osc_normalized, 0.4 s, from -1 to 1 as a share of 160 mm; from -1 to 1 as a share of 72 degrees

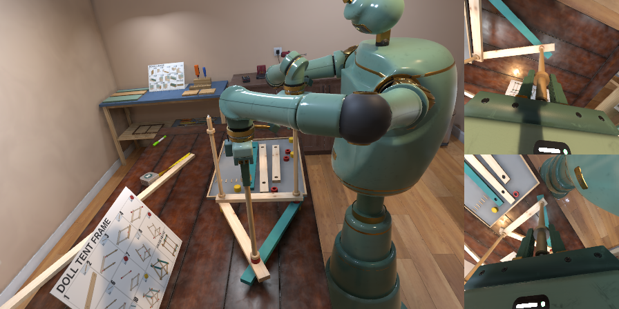R 281 10 373, 1 0 -100, -91 41 -1, 29. L 431 325 374, 0 0 -100, -10 100 0, 29. Base. Camera 339 1010 825, 15 -87 -48, -99 -11 -12

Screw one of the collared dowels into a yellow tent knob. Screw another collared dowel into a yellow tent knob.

[-0.003, 0.003, 0.011, -0.001, -0.005, -0.023, 1.00, 0.003, 0.000, 0.015, 0.000, 0.000, 0.000, 1.00, 0.000, 0.000, 0.000]
